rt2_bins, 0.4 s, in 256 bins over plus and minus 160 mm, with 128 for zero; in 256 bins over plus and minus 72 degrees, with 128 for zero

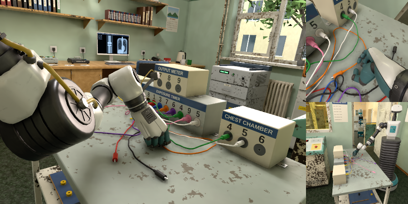R 424 -568 804, 46 -14 -88, -72 -63 -28, 10, tips 17 29 106, 18 64 107, 6 43 74, -10 40 66, -22 39 60. Base. Camera -186 -449 1109, 95 -16 -27, -14 -99 8

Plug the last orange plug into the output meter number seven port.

0 92 128 128 128 128 128 225 128 128 128 128 129 129 128 128 128 128 128 128 128 128 128 128 128 128
